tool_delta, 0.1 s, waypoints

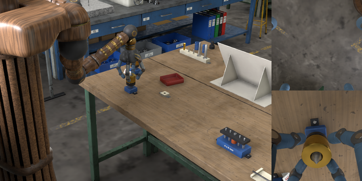R -34 991 2103, 0 100 -1, -97 0 23, 66, tips 0 -43 178, 43 0 179, 0 43 179, -43 0 179. L -720 803 2281, 10 99 11, 51 5 -86, 195, tips 0 110 179, 110 0 179, 0 -110 179, -110 0 179. Base. Camera 1094, 0 46 89, 100 0 0

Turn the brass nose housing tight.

R499499499499499502489t500507500i493500500m500492500r508500500 L500500500500500500500 B500500500
